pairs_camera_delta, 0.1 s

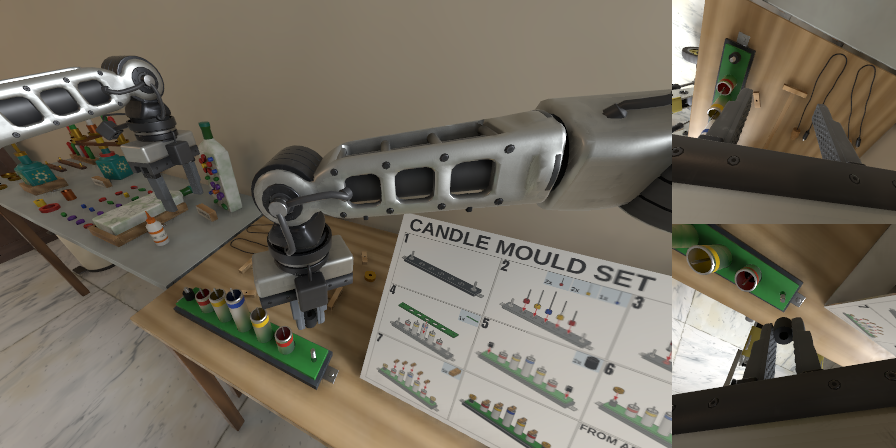R -38 134 341, 1 81 58, 94 -20 27, 18. L -317 -57 489, 0 81 58, 25 -56 79, 64. Base. Camera 1245, 0 -82 -58

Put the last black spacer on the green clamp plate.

R: position x=-1 y=+26 z=+20 rotation rx=+0.0 ry=-0.2 rz=+0.3 grip=-18 | L: position x=+0 y=+0 z=+0 | base forward=+0 left=+0 turn_left=+0.0
